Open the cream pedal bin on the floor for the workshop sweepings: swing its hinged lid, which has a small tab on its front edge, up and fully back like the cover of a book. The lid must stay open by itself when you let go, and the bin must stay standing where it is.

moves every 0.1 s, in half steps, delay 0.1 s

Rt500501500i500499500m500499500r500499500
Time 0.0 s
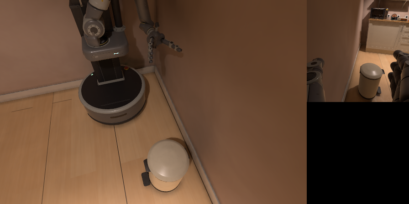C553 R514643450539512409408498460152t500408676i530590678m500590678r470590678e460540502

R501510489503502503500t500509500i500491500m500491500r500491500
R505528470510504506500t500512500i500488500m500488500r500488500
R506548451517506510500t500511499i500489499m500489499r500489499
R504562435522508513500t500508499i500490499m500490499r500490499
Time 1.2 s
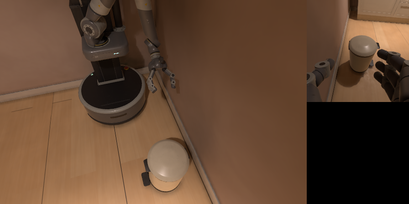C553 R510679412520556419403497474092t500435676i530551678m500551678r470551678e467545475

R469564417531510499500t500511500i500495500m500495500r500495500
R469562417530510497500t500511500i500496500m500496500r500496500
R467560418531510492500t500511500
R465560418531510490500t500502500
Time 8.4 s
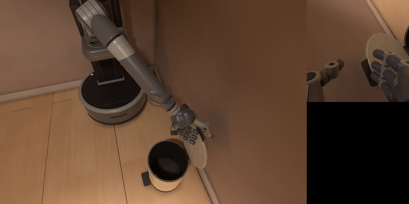C553 R551670332570562465445578528064t500455676i530542678m500542678r470544678e440574411

R453496487t500479500i500521500m500521500r500524500
R427488479t500478500i500523500m500523500r500530499
R411482475t500472500i500524500m500524500
R406478472t500471500i500526500m500526500r500521500
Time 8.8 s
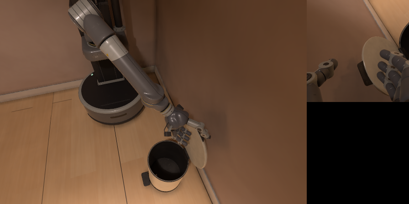C553 R542669330570562464445578528101t500438676i530562678m500562678r470566679e431572410

R407474474t500481501i500515501m500515501r500517500e433478502
R412470477t500488500
R418468477i500505500m500505500
R438476483t500496499i500505499m500505499
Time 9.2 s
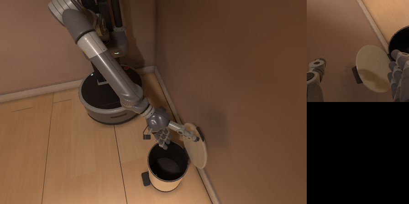C553 R522663324570562464445579528152t500411677i530586679m500586679r470590678e417567410

R459484485
R480494495t500499499
R493496498
hold
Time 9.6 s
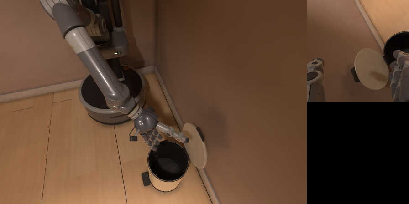C553 R512660321570562464445579528152t500407676i530591678m500591678r470591678e412564412

hold
hold
R500500500
hold
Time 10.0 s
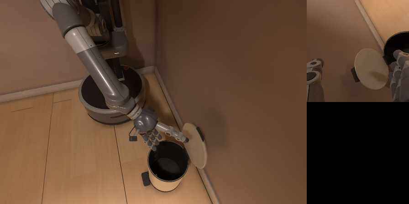C553 R512659321570562465445579528152t500407676i530591678m500591678r470591678e412564412

hold
hold
hold
hold
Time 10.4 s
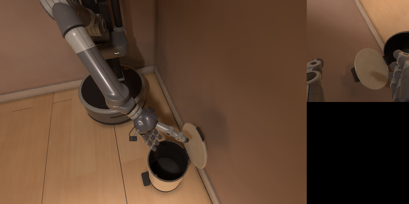C553 R512659321570562465445579528152t500407676i530591678m500591678r470591678e412564412

hold
hold
hold
hold
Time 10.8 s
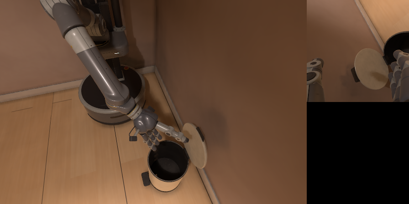C553 R512659321570562465445579528152t500407676i530591678m500591678r470591678e412564412

done
